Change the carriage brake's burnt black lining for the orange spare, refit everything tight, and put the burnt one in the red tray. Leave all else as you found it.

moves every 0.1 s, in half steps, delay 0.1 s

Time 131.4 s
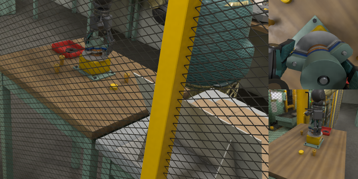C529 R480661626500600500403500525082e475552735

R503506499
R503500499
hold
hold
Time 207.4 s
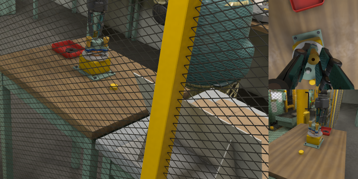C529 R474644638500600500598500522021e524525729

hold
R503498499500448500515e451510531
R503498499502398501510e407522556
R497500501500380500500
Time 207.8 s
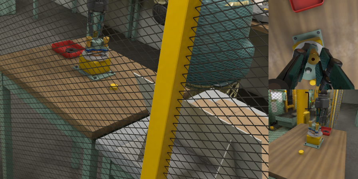C529 R474644637500600500590500545035e515527734

R498500499500380500500e394538555
R503498499500380500500
R502500501500380500500e400550545
R500500500500380500500
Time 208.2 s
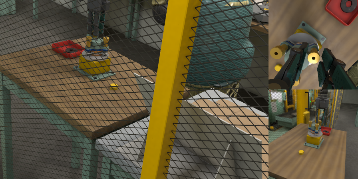C529 R474644637500600500521500598031e493536745

R498500499500382500500e410558532
R501500498502380501500e412562529
R500500500500380500500
R500500500500380500500e430560519
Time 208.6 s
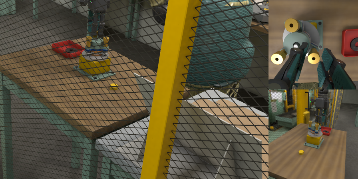C529 R474644637500600500436500577031e475549752

R501500498500382500500
R501502498500384500500e443558510
R500502500502386501500
R502500501502386501500e452554506
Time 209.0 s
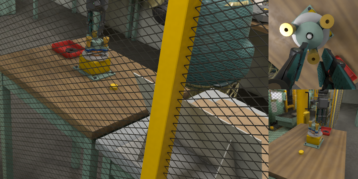C529 R474644637500600500400500500031e463561754

R503498499500386500500
R500500500500388500500
R500502500500390500500e464546502
R503500499500390500500
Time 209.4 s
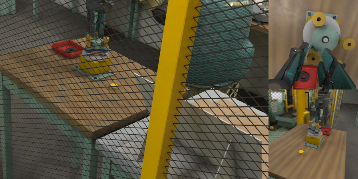C529 R474644638500600500433500425031e455571755

R500500500500392500500e471542498
R500500500500390500500
R501500498500390500500e476540497
R501500498500392500500
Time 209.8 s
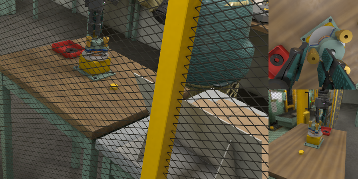C529 R474644637500600500509500400031e449580755

R500500500502392501500e479536496
R502500501500406500469
R501502498500482500500
R501500498500564500500e511480502
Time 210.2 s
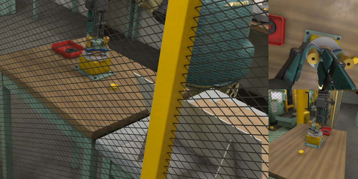C529 R473644637500600500570500429028e446585754

R503496499500602500500
R503496499500610500500e521464504
R503496499500612500500
R503496499500610500500e525462501
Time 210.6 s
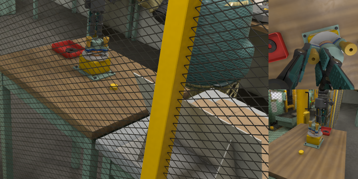C529 R473644637500600500505500400021e450577755

R503496499500610500500
R503496499500610500500e529458499
R503496499500610500500
R503496499500608500500e534456497
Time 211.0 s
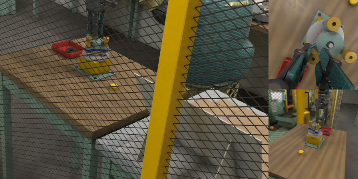C529 R474644638500600500430500428021e456569755

R503496499500608500500
R501496498500612500500e542450493
R501496498500614500500
R501496498501612498500e551446489
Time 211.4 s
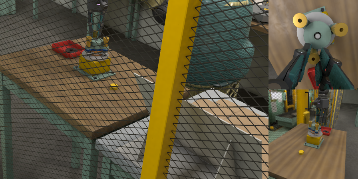C529 R474645638500600500400500503021e465558754

R501496498500614500500e557448488
R501496498500618500500
R501496498500618500500e571440480
R501496498500620500500
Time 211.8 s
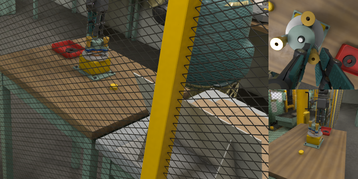C529 R474645638501600500437501577021e478546751

R501496498500620500500e583442471
R501496498502618501500e586446466
R501496498502620501500
R503496499502620501500e601450454
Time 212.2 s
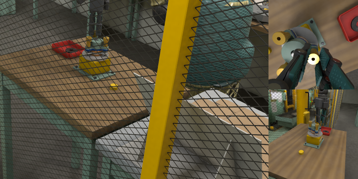C529 R474645638501600500521500598021e497534744

R503496499502620501500
R503496499502618501500e604462444
R503496499502616501500
R501496498502580501500
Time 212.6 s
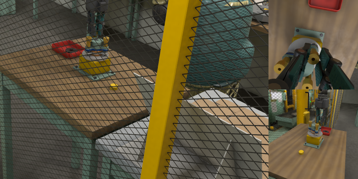C529 R474645638501600499589500545021e518527732

R503496499502532501500
hold
hold
hold
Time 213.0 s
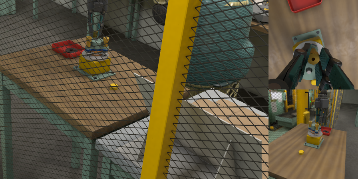C529 R474645638501600500598500521021e522526729

R503496499502450501515e454510530
R503496499502400501510
R502496501500380500500e395532561
R500500500500378500500
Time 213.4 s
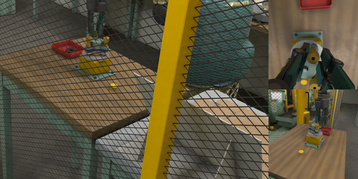C529 R474644638500600501578500563032e508529738

R500502500500380500500e394546551
R500502500500382500500
R500500500500382500500e406556539
R501500498500380500500
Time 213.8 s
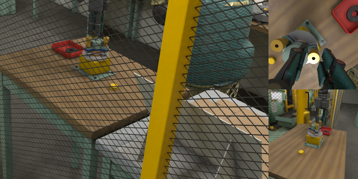C529 R474644637500600500499500600031e487540748

R500500500501380498500e415562528
R500500500503382499500e421562522
R500500500500384500500
R501500498500384500500e440558515
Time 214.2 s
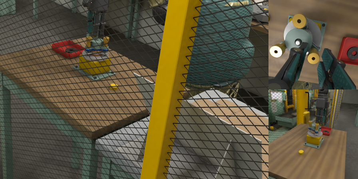C529 R474644637500600500421500562031e471553753

R503500499500386500500
R500502500500386500500e451554508
R501500498500386500500
R500500500500390500500e458548503
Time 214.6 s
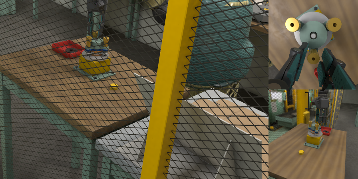C529 R474644637500600500402500481031e460564755

R502500501500392500500
R503502499500392500500e465546500
R501500498500392500500
R500500500499392502500e472542497
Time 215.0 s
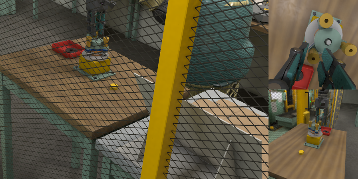C529 R474644637500600500446500416031e453574755

R500500500499390502500
R500500500502390501500e476540497
R501500498502390501500
R501500498500392500500
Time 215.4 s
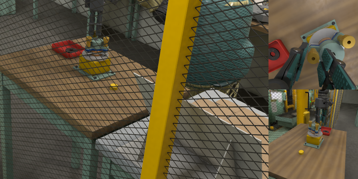C529 R474644637500600500525500403031e448582754

R502500501500398500469e480534498
R502500501500466500500
R501502498500550500500
R503498499500598500500e517470503
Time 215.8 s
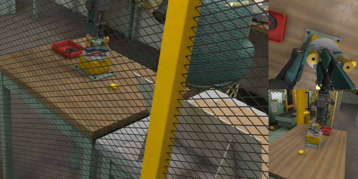C529 R474644637500600500563500422021e446584754

R501498498500610500500
R501498498500610500500e522462502
R501498498500608500500
R501498498500608500500e525462501
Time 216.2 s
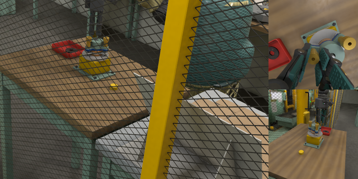C529 R474644637500600500488500401021e451576755

R501498498500610500500
R501498498500610500500e531458500
R501498498500610500500
R501498498500608500500e534454497
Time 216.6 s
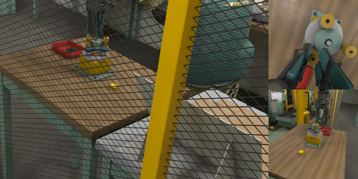C529 R474645637500600500420500441020e457567755

R501498498500610500500
R501498498500612500500e544450494
R501498498500614500500
R501498498500614500500e553446490
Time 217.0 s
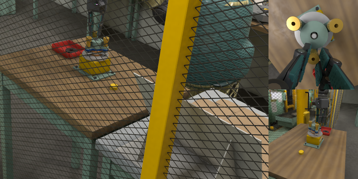C529 R474645637500600500402500519020e467557754

R501498498500616500500
R501498498500620500500e567442482
R503498499500620500500
R503498499500618500500e579442473
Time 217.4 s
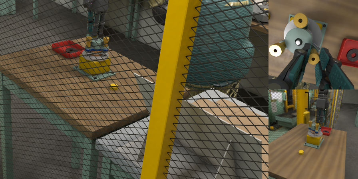C529 R474645638500600500452500588020e480545750

R503498499500620500500
R501498498502620501500e591444462
R501498498502618501500
R501498498500618500500e600454451
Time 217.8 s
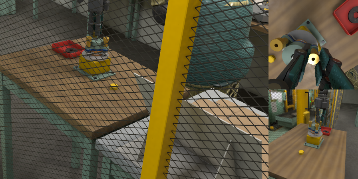C529 R474645638500600500539500592020e499533742

R503498499500620500500
R503498499502620501500e605466442
R501498498502588501500
R501498498502538501500
